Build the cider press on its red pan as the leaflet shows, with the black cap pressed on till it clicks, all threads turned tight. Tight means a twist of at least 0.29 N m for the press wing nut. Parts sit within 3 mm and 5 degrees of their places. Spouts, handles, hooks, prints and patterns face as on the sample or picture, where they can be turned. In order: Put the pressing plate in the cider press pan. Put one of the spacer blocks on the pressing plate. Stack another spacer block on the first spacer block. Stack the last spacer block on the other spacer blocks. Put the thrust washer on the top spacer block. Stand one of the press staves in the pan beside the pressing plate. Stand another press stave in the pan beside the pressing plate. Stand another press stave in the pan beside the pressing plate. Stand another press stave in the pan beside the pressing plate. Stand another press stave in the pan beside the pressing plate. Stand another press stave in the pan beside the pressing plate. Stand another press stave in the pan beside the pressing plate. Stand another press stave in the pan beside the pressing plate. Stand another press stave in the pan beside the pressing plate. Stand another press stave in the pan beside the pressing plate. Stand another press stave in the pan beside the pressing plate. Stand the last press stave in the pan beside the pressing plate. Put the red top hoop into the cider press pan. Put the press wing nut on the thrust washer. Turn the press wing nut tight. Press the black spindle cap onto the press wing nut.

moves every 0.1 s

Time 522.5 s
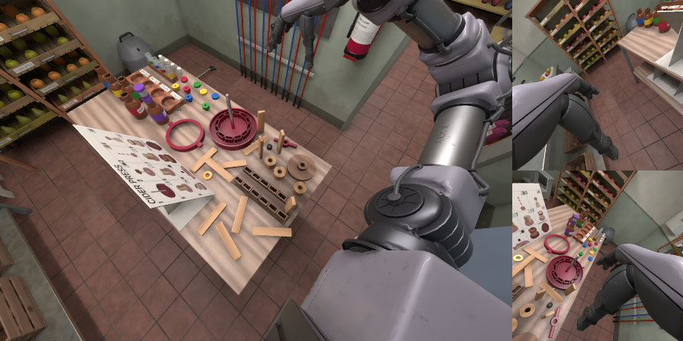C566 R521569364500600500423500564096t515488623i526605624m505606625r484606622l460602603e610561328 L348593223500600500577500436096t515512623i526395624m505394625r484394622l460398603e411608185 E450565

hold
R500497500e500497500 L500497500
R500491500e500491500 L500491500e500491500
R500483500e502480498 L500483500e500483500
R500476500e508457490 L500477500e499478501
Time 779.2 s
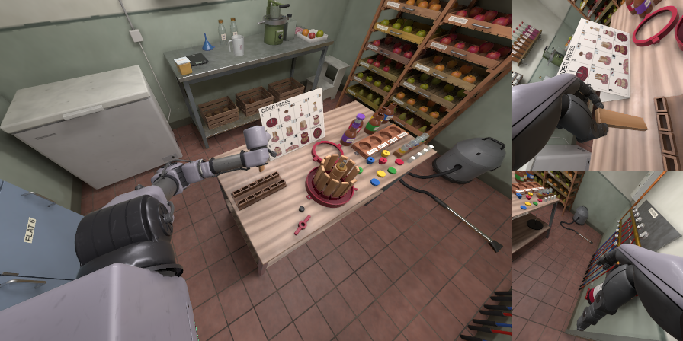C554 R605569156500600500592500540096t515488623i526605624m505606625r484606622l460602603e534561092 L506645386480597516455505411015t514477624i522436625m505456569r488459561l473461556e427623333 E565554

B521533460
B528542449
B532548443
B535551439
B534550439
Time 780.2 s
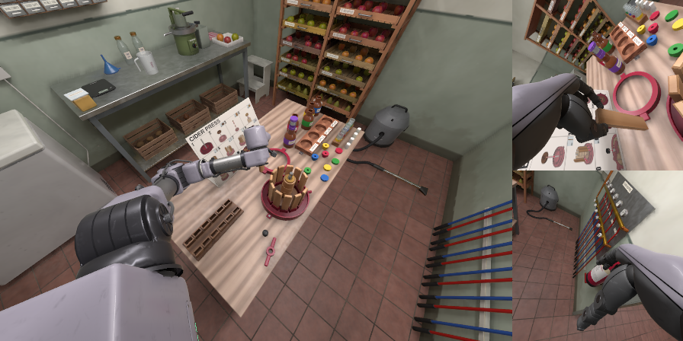C554 R609573157500600500591500541096t515488623i526605624m505606625r484606622l460602603e538565092 L507648387479597516456505410015t514477624i522436625m505456569r488459561l473461556e430627332 E565554

hold
hold
hold
hold
hold
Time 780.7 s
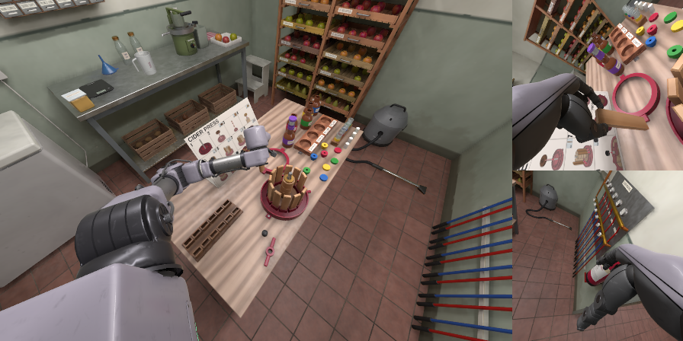C554 R609573157500600500591500542096t515488623i526605624m505606625r484606622l460602603e538565092 L506648386479597516456505410015t514477624i522436625m505456569r488459561l473461556e430627333 E565554

L509499501501498501500t501495500
L521498501501495501500t501495499l500500499
L538498500501494501500t501494499i500505499m500500499r500500499
L548498501501494502500t501493499i500506499m500500498r500500498l500500498
L555498498501494503500t501492498i500508498m500500497r500499497l500499498
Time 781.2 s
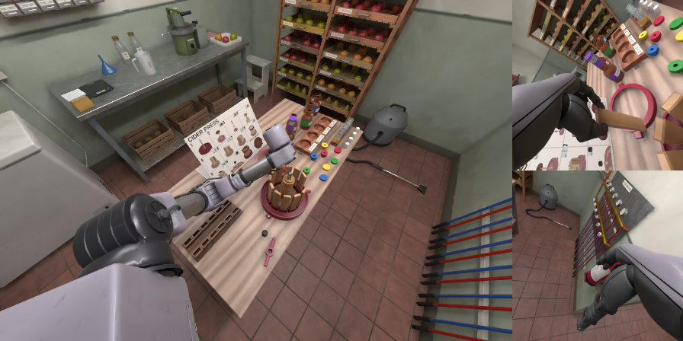C555 R606572155500600500591500541096t515488623i526605624m505606625r484606622l460602603e535564090 L521646384476596515465505407015t514476624i522435626m505456567r488459560l473461554e457640320 E565554

L554497495502493503500t501491498i499509497l500499498
L552496490502493503500t501490498i499510497m500499497r500499498l500499498
L551496485502492503500t502489498i499511497r500499498
L548495477502492503500t502492499i500507499m500499498
L544495470502492503500t502496499i500504499m500499500
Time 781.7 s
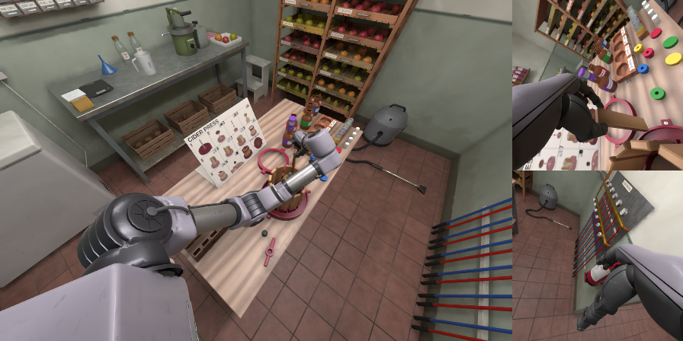C555 R606572155500600500591500541096t515488623i526605624m505606625r484606622l460602603e535564090 L547644376469594513478506403015t514475624i522436626m505455563r488457556l472460552e495635305 E565554

L537494464502491503500t502494499i500506498m500500501r500501501l500500501
L532493459501492503500t501493499i499508498
L525494456501493503500t501491499i499508498l500500499
L519495456501493502500t501490498i499509497m500500499r500499499l500500499
L514498458500494502500t501489498i499510497
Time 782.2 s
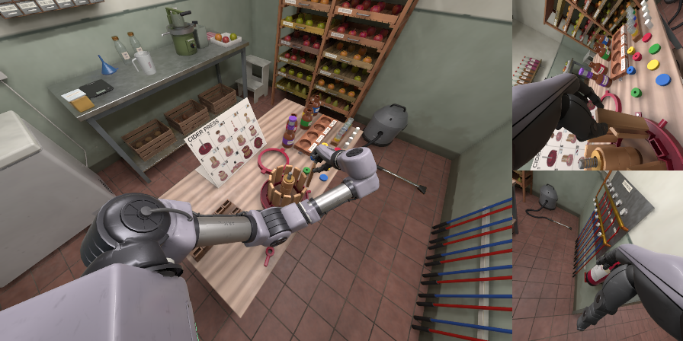C555 R606572155500600500591500541096t515488623i526605624m505606625r484606622l460602603e535564090 L561641353462592511492508401015t514475624i522436626m505455564r488457557l472460551e511628288 E565554

L512501461500494502500t502491498i499509497
L505510474500494502500t502492498i499508498m500500499
L498517486500494502500t502491498i499509498
L488515496t502492498i499508498
L482509501t502496499i500505498m500500501
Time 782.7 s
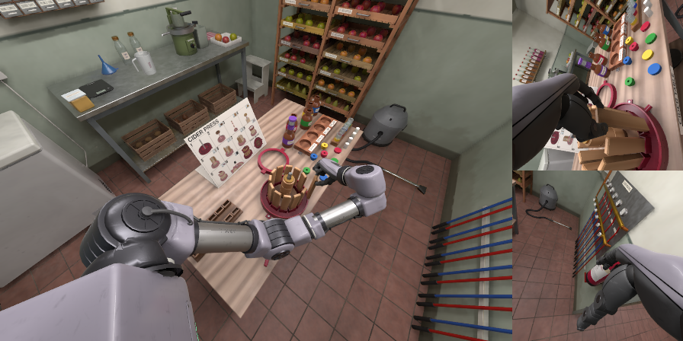C555 R606572155500600500591500541096t515488623i526605624m505606625r484606622l460602603e535564090 L560646343459591508500509400015t514475624i522436626m505455563r488457556l472460551e512628280 E565554

L481504503m500500502r500501501l500500501
L485502503i500504499m500501503r500501502
L490502502t501494499l500501502
L495501501
L498500501500500501500
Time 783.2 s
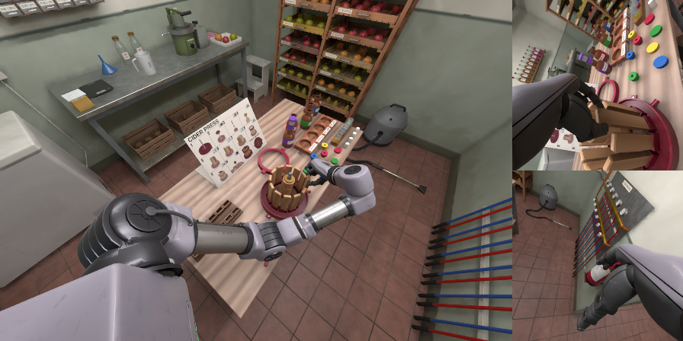C555 R606572155500600500591500541096t515488623i526605624m505606625r484606622l460602603e535564090 L554647344459591508500508400015t515476624i522435626m505456566r488458558l473461553e508633280 E565554

hold
L500500500
hold
Lt500496499i499506498m500500501r500501501
hold
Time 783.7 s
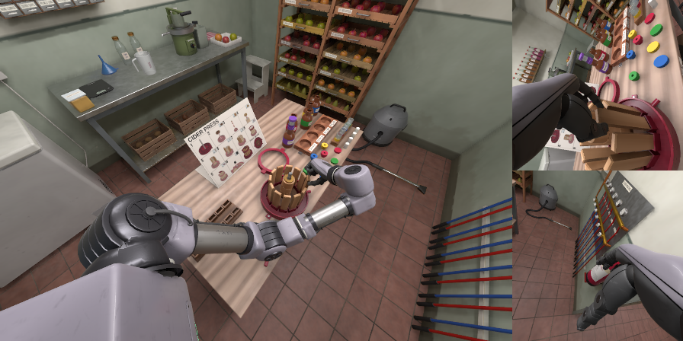C555 R606572155500600500591500541096t515488623i526605624m505606625r484606622l460602603e535564090 L554647344458591508500508400015t514476624i522436626m505456566r488459559l473461554e508633280 E565554

L500500500501500500500
L500501500502501500500
L500501499502501501500t501494499i500504499
L500501499502501501500
hold
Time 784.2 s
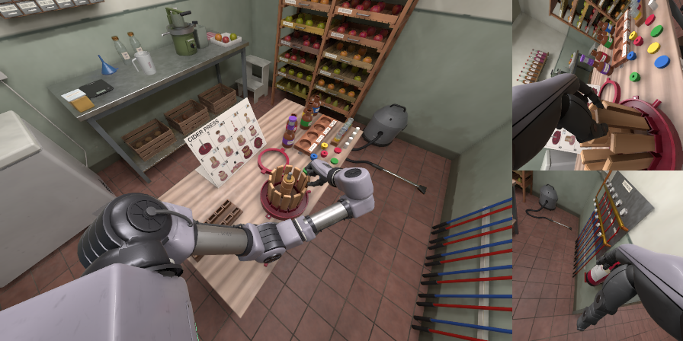C555 R606572155500600500591500541096t515488623i526605624m505606625r484606622l460602603e535564090 L554648344458590511498511401015t514476624i522436625m505456567r488459559l473461554e507634279 E565554

hold
hold
L500500500
L500501500
L500502500
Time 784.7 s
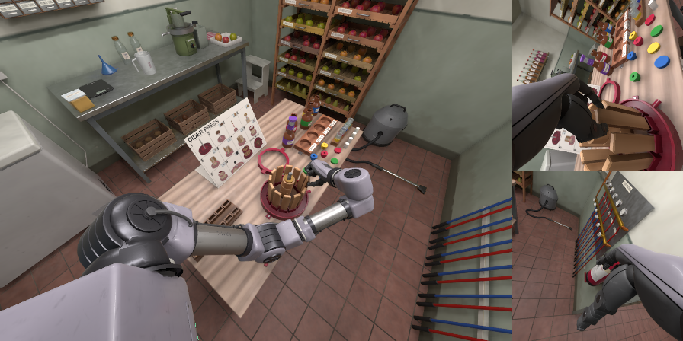C555 R606572155500600500591500541096t515488623i526605624m505606625r484606622l460602603e535564090 L554648344458590511498512401015t514476624i522436625m505456567r488459559l473461554e507634279 E565554

L500502500
L500503500
L500504501
L500505501
L500506500500499500500
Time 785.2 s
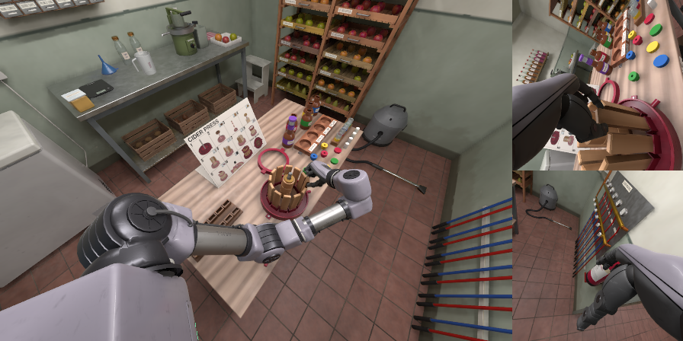C555 R606572155500600500591500541096t515488623i526605624m505606625r484606622l460602603e535564090 L554650344458590511499512401015t514476624i522436625m505456567r488459559l473461554e506635279 E565554

L500506500
L500506500500499500500
L500506501500499500500
L500506500
L500505500
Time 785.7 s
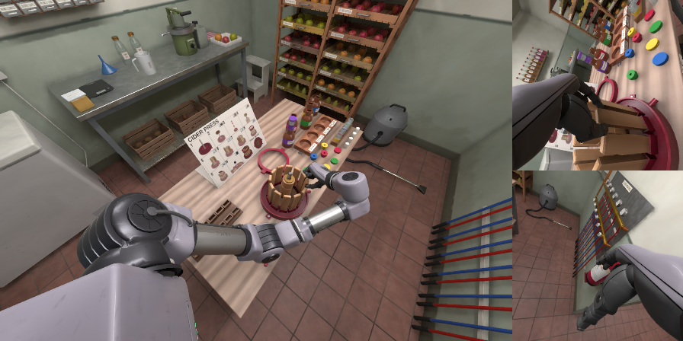C555 R606572155500600500591500541096t515488623i526605624m505606625r484606622l460602603e535564090 L554653345457590510500512401015t514476624i522436625m505456567r488459559l473461554e506635279 E565554

L500505500
L500505500
L500506500
L500505500
hold
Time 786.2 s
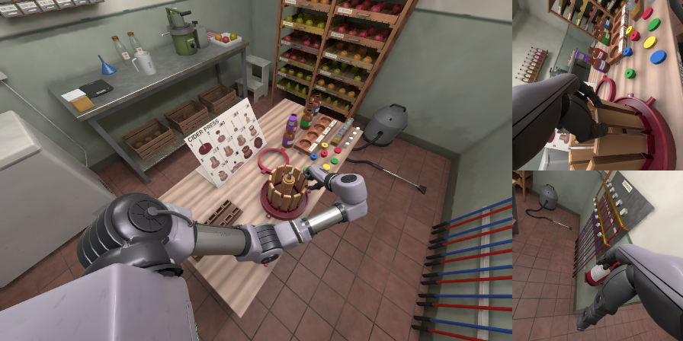C555 R606572155500600500591500541096t515488623i526605624m505606625r484606622l460602603e535564090 L554656345457590510500512401015t514476624i522436625m505456567r488459559l473461554e505636279 E565554

hold
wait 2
Lt501497500i500502500
Lt499500500i500501500
Lt500501500i500499500
Lt500501500
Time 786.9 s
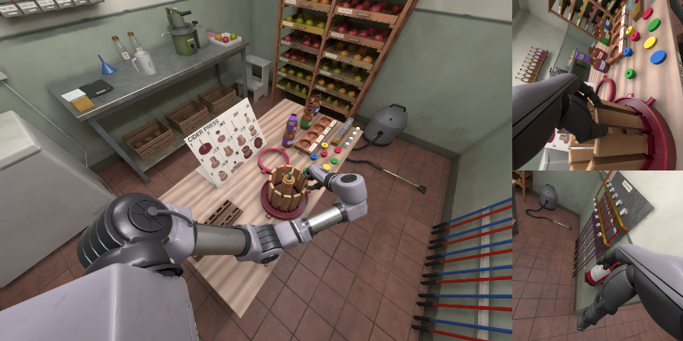C555 R606572155500600500591500541096t515488623i526605624m505606625r484606622l460602603e535564090 L554656345457590510500512401017t513477624i522435626m505456567r488459559l473461554e505636279 E565554

Lt500501500i500499500
Lt500501500i500499500
Lt501505500i501495500
Lt501506500i501492500m500500504r500501503l500501503
Lm500500505r500501505l500501504
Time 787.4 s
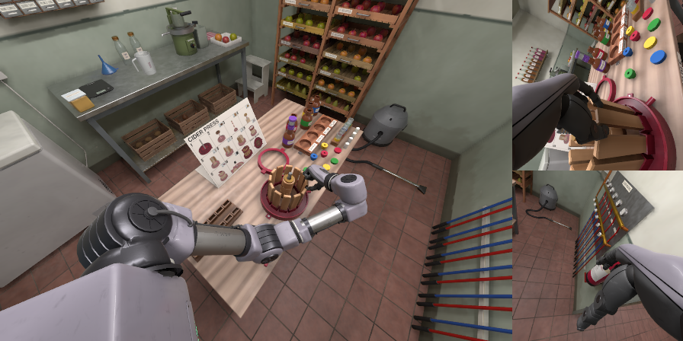C555 R606572155500600500591500541096t515488623i526605624m505606625r484606622l460602603e535564090 L554656345457590510500512401023t514481624i522430626m505456568r488459560l473461554e505636279 E565554

Li501495500m500500505r500501505l500501504
Lt500503500i500495500m500500504r500500504l500500503
Li500494501l500500502
Li501493501
Lt500504501
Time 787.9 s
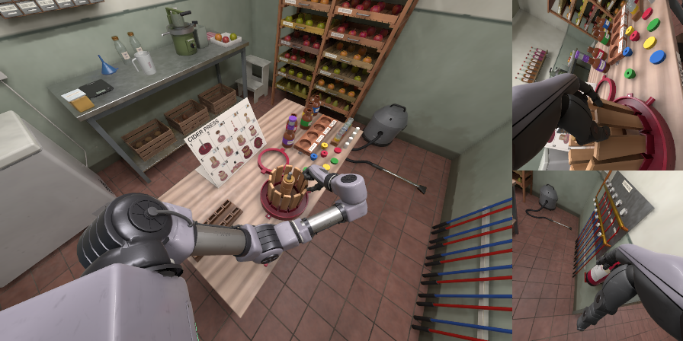C555 R606572155500600500591500541096t515488623i526605624m505606625r484606622l460602603e535564090 L554656344457590510500511401024t515482624i523429625m505456574r489460566l473462559e505636279 E565554

L500496501500499500500i501492501
L500489501t500504501
L499483501500498499500i501491500
L498481503500494497500
L499484503500493497500
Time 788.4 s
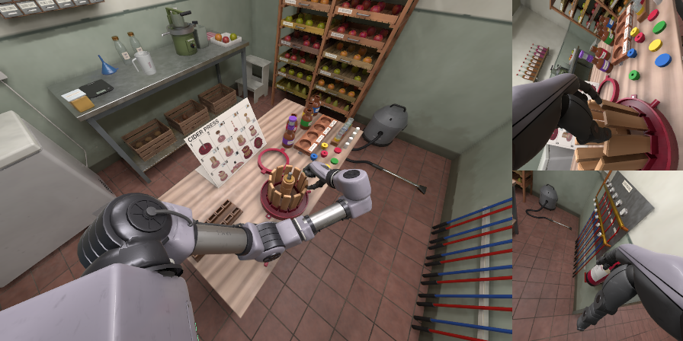C555 R606572155500600500591500541096t515488623i526605624m505606625r484606622l460602603e535564090 L554650345459591508505511401032t515486625i523421626m505456574r489460566l473462559e507634280 E565554

L500488502500494497500t500498499i500503500
L499495501t500496499i500505500
L500498501500499500500
Li500503500
L500500500
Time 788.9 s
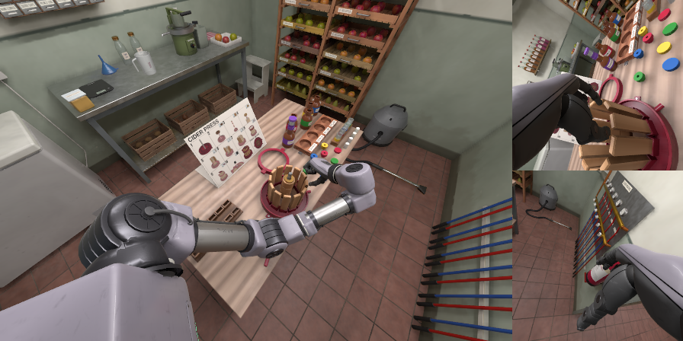C555 R606572155500600500591500541096t515488623i526605624m505606625r484606622l460602603e535564090 L554647346461592506511511401027t515482624i523425625m505456574r489460566l473462559e509632282 E565554

hold
hold
hold
hold
hold
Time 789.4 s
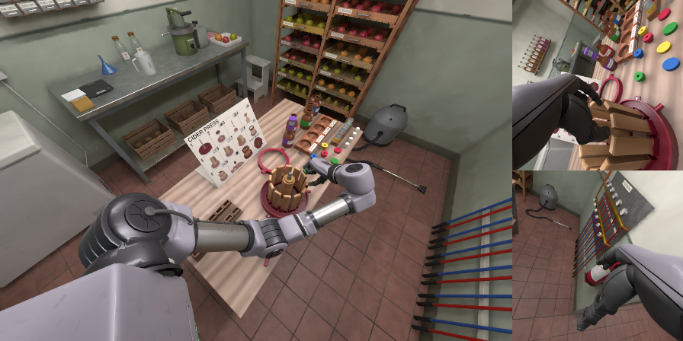C555 R606572155500600500591500541096t515488623i526605624m505606625r484606622l460602603e535564090 L554647346461592506511511401026t515482624i523426625m505456574r489460566l473462559e508632282 E565554

Lt500502501i500497501m500500503
Lt499510502i501487502m500497518
Lt500520501i502479501m500481539
Lt500525498i502478499m500449545
Lt500520497i502482497m500446531
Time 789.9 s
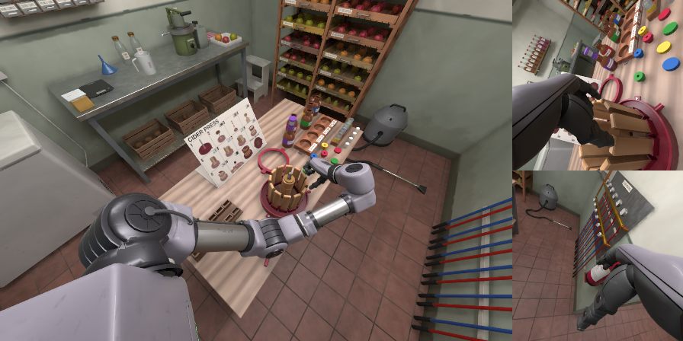C555 R606572155500600500591500541096t515488623i526605624m505606625r484606622l460602603e535564090 L554647346461592506511511401065t515501625i525404627m505437615r489460566l473462559e508632282 E565554

Lm500458510
Lm500481500
hold
hold
Lm500499500
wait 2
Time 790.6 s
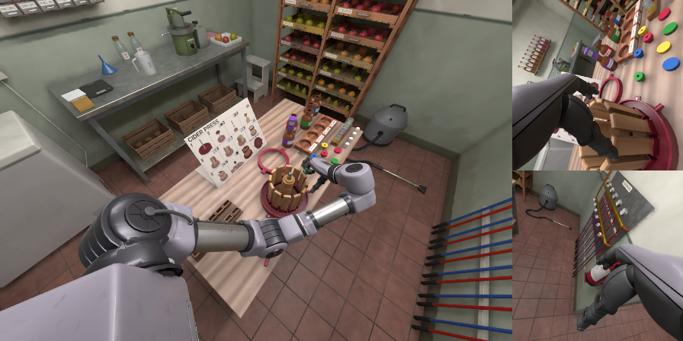C555 R606572155500600500591500541096t515488623i526605624m505606625r484606622l460602603e535564090 L554647346461592506511511401096t515512623i526395624m505394625r489460566l473462559e508632282 E565554

L499494501501497496500t500493501i500502500m500503500
L499487503501495493500t500490501i499505501m500506500
L497484508501492489500t500488501i499508501m500509500
L495486514502490486500t500489500i499509500m500510500
L492493522502489485500t500489500i499510500m500511500
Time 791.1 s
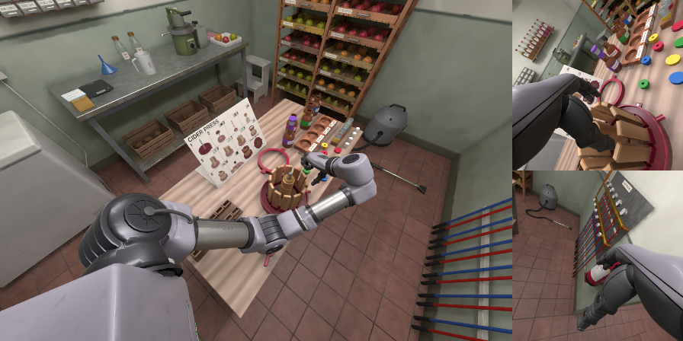C555 R606572155500600500591500541096t515488623i526605624m505606625r484606622l460602603e535564090 L553641349475597505523511403080t515499624i525404626m505403625r489460566l473462559e508632285 E565554

L491500527502489485500t500489500i499510500m500511500
L491505528502490486500t500489500i499510500m500511500
L490507527502490485500t500489500i499511500m500511500
L488509525502489485500t500489500i499511500m500511500
L487511524502489485500t500490500i499511500m500511500
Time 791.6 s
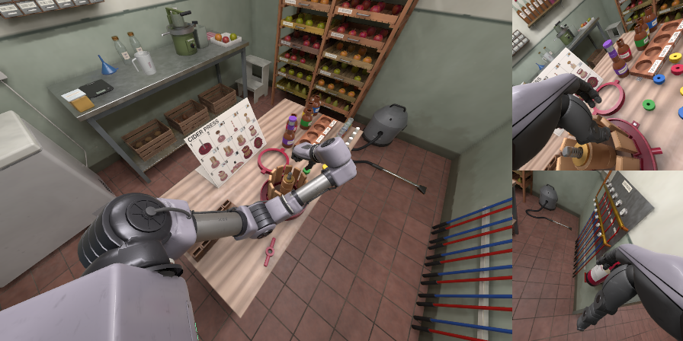C555 R606572155500600500591500541096t515488623i526605624m505606625r484606622l460602603e535564090 L549644364502600506545504411046t515482624i523421626m505421625r489460566l473462559e500635296 E565554

L486512523503489485500t500492500i499510500m500511500
L483512524502489486500t500499500i500503500m500502500
L482513524500487490500t501485496i499508498m500507497r500500498l500500499
L482514524497485493500t500501500i500503500m500502500r500500501l500500501
L480515522495483495500t500497500i500503500m500503500r500500501l500501500
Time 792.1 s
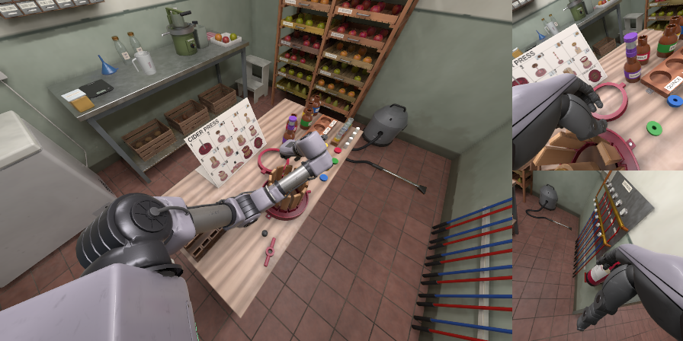C555 R606572155500600500591500541096t515488623i526605624m505606625r484606622l460602603e535564090 L541651377522597509564493424021t515469623i522433625m505432624r489460565l473462559e488638306 E565554

L478516522494483496500t501486496i499508498m500508498r500500498l500500498
L477517522494483497500t500502501i500500501m500499501r500501500l500499500
L475517522494483497500i500497501m500498502r500500501l500500501
L473518521494483497500m500496502
L472519519494483497500
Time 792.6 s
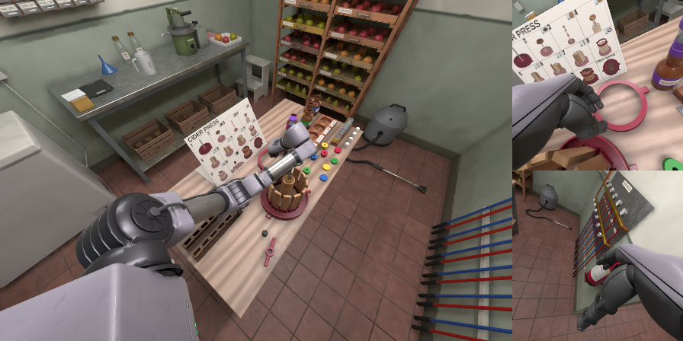C555 R606572155500600500591500541096t515488623i526605624m505606625r484606622l460602603e535564090 L528660388526596506584480450025t515473624i522432626m505432626r489460566l473463560e480634318 E565554

L470521519494483496500
L469521519495483496500
L468522518495483497500
L469524517494483497500
L472525515494483496500
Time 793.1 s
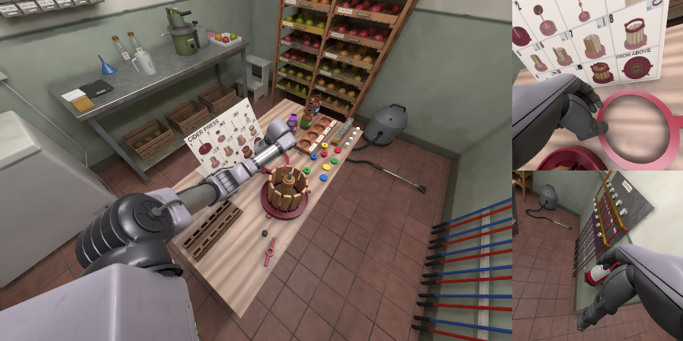C555 R606572155500600500591500541096t515488623i526605624m505606625r484606622l460602603e535564090 L511673398531595505594470482027t515474625i522432626m505432625r489460566l473463560e470631327 E565554

L478524512494483496500
L484523508494484497500
L490520505495485497500
L495517502496489498500
L499513501498494499500
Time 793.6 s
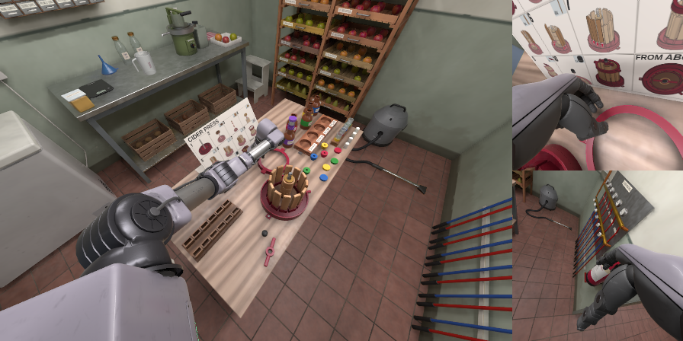C555 R606572155500600500591500541096t515488623i526605624m505606625r484606622l460602603e535564090 L503685402535593505593464512027t515474625i522432626m505432625r489460566l473463560e470626331 E565554

L501507500
L500502500500499500500
hold
hold
L500507500
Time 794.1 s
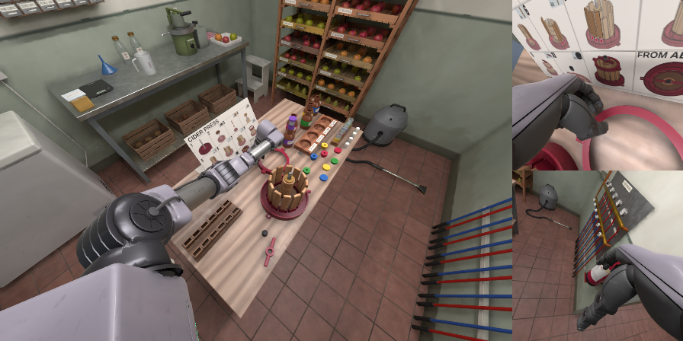C555 R606572155500600500591500541096t515488623i526605624m505606625r484606622l460602603e535564090 L504686402535593505592464514027t515474625i522432626m505432625r489460566l473463560e471626331 E565554

L500514501
L500516500
L500512500
L500508500
hold
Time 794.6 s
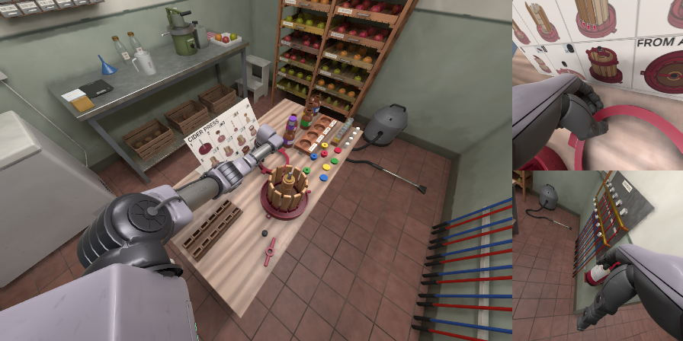C555 R606572155500600500591500541096t515488623i526605624m505606625r484606622l460602603e535564090 L503692403535593505592464514026t515474625i522433625m505432625r489460566l473463560e474625331 E565554

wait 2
Lt500495500i500503500m500504500
Lt500494500i500505500m500505500
L500500499t500494500m500506500
L500499500t500495500i500505500m500506500
Lt500495500i500505500m500506500
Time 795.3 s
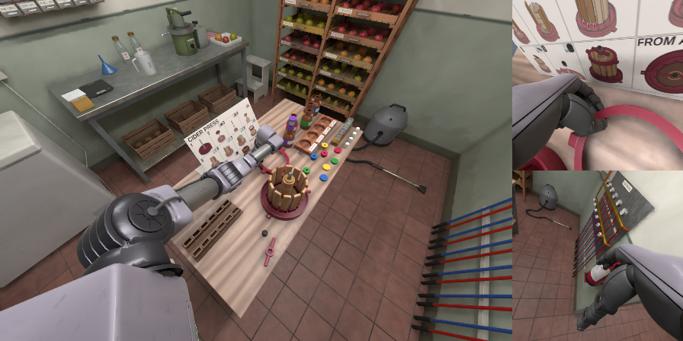C555 R606572155500600500591500541096t515488623i526605624m505606625r484606622l460602603e535564090 L503693403535593505592464514015t515468625i522438625m505438626r489460566l473463560e474625331 E565554

Lt500500499i500503500m500501500
Lt501487496i500506498m500506497r500500498l500500499
Lt503473489i499511495m500512493r500500497l500500497
Lt505464483i499516493m500517491r500500497
Lt505466484r500500497l500500497
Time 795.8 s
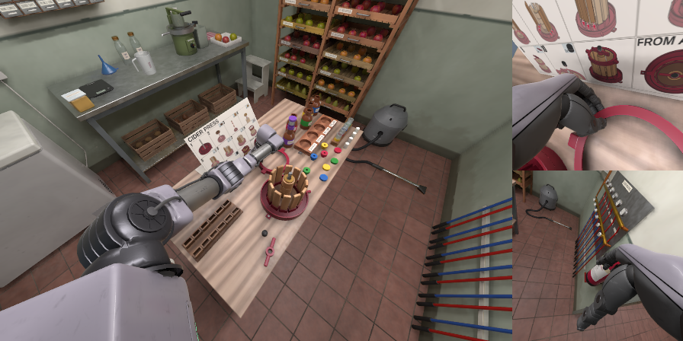C555 R606572155500600500591500541096t515488623i526605624m505606625r484606622l460602603e535564090 L503693403535594505592465514011t515466624i522441625m505439625r489460563l473463557e474625331 E565554

Lt505466484m500518491r500500497l500500498
Lr500500497l500500498
Lr500500497l500500498
hold
Lr500499497l500499498
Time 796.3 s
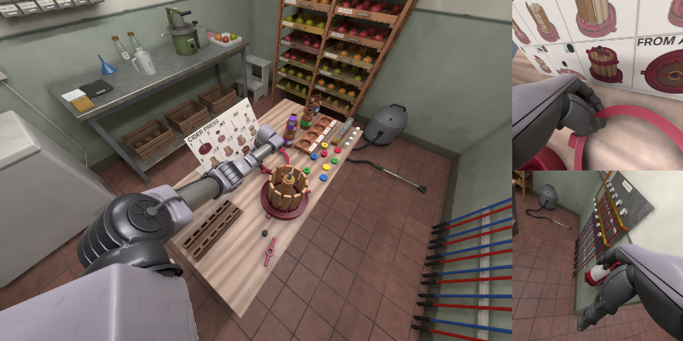C555 R606572155500600500591500541096t515488623i526605624m505606625r484606622l460602603e535564090 L503693403535594505593465514011t515466624i522441625m505439626r489460559l473463554e475625331 E565554

hold
hold
Lr500499499l500499498
L500495501
L500487501
L500483501r500499499l500499499
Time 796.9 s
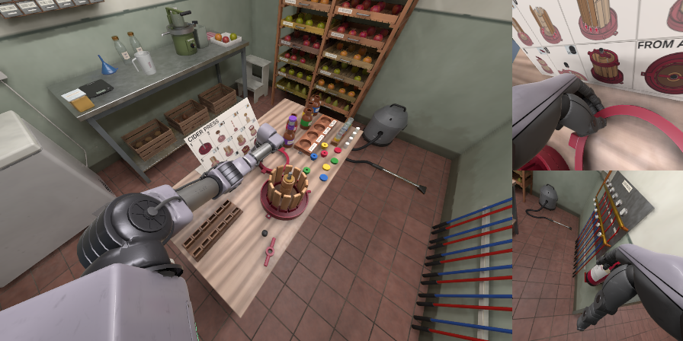C554 R609573157500600500591500542096t515488623i526605624m505606625r484606622l460602603e538565092 L505691404535594505593465515011t514466624i522441625m505439626r488458557l472461551e475626333 E565554

L501482501
L501487500
L500493501
hold
hold
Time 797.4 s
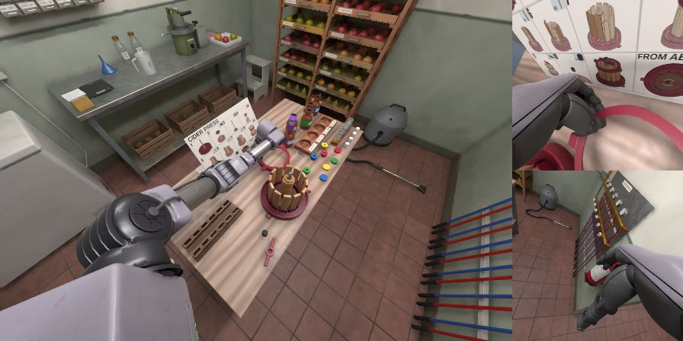C554 R609573157500600500591500542096t515488623i526605624m505606625r484606622l460602603e538565092 L505686404535594505593465515011t514466624i522441625m505439626r488457556l472460550e473626333 E565554

hold
hold
L500499501500500498500
L501499501
hold
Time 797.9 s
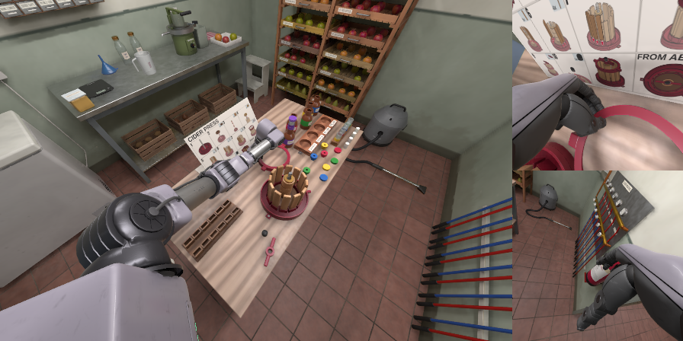C555 R606572155500600500591500541096t515488623i526605624m505606625r484606622l460602603e535564090 L503685403535593505592464514011t514466624i522441625m505439626r488457556l472460550e471626332 E565554

hold
hold
L502493501500505499500
L505485502500509499500
L508478504501514499500
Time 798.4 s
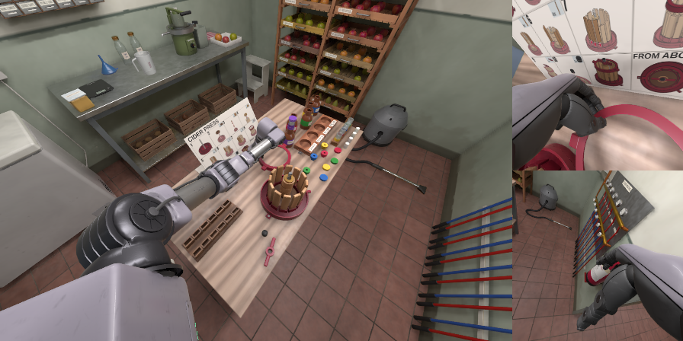C554 R609573157500600500591500542096t515488623i526605624m505606625r484606622l460602603e538565092 L506683405536593503593464508011t514466624i522441625m505439626r488457556l472460550e473626334 E565554

L509474504501517499500
L510473504500519499500
L511471505500519499500
L515463507500518499500
L520455509500517500500
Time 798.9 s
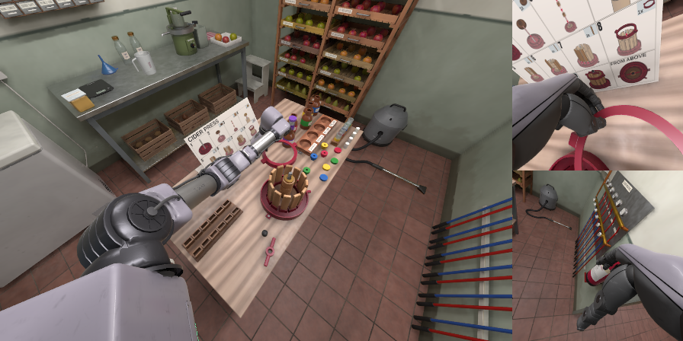C554 R609573157500600500591500542096t515488623i526605624m505606625r484606622l460602603e538565092 L512668406535593491590464477011t514466624i522441625m505439626r488457556l472460550e475623335 E565554

L525450509500517499500
L526453506500518499500
L522464502500518499500
L518477499500518500500
L513485498500519500500
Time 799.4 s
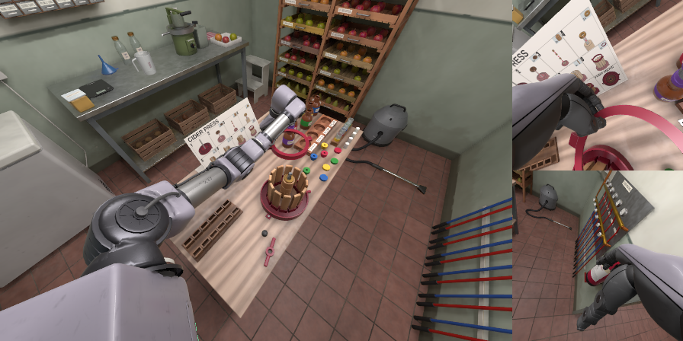C555 R606572155500600500591500541096t515488623i526605624m505606625r484606622l460602603e535564090 L522646406529594481578465448011t514466624i522441625m505439626r488457556l472460550e485612335 E565554

L511489498499519499500
L510490498499519499500
L510490497500519499500
L510490496500519499500
L510492496499518499500
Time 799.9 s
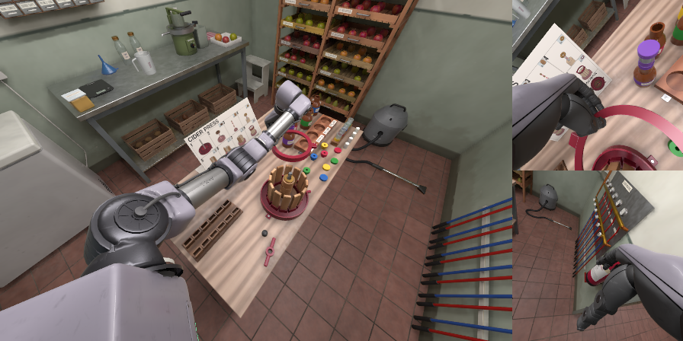C555 R606572155500600500591500541096t515488623i526605624m505606625r484606622l460602603e535564090 L527641404520594472554465423011t514466624i522441625m505439626r488457556l472460550e486612334 E565554

L511491495499519499500t507467484m500519490
L512491494499519500500
L512491494499519500500
L512491494499519499500
L509493495499519499500
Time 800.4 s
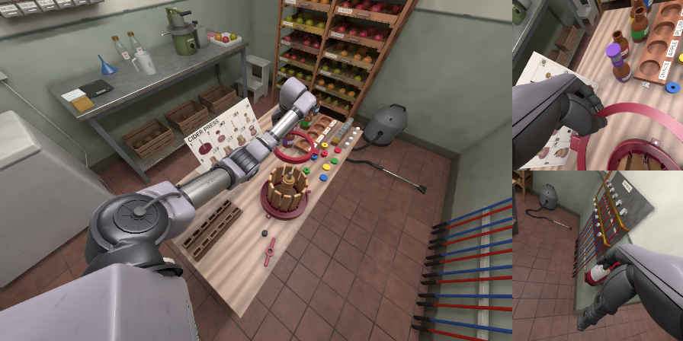C555 R606572155500600500591500541096t515488623i526605624m505606625r484606622l460602603e535564090 L533637401508594466524465409011t517466624i522440625m505440625r488457556l472460550e488612333 E565554

L509494495500519500500
L509494495500519500500
L509494494499519500500
L509495493499519500500t503467484m500517491
L509495493499518499500
